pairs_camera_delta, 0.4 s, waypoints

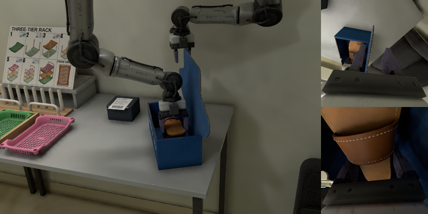R 51 77 1265, 9 98 16, 99 -10 10, 77. L 91 -203 1416, 5 90 43, 99 -10 10, 38. Base. Camera 712, -5 -90 -43

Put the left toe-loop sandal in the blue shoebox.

R: position x=+1 y=+20 z=+10 rotation rx=+0.4 ry=-0.1 rz=+0.3 grip=+14 | L: position x=+0 y=+0 z=+0 | base forward=+0 left=+0 turn_left=+0.0
